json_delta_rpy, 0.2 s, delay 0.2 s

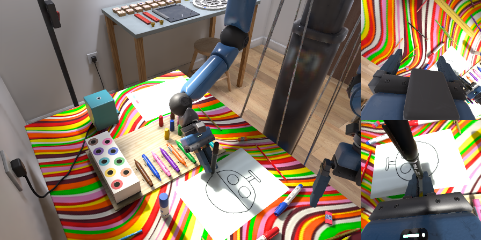R 446 -51 38, 20 73 -65, 96 -26 1, 14. L 507 281 249, 34 9 -94, 26 -97 0, 94. Base. Camera 905 205 711, -57 -47 -67, -64 77 0

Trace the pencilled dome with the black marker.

{"right": {"position": {"x": -2.3, "y": 0.3, "z": 0.0}, "grip": 0.08}}
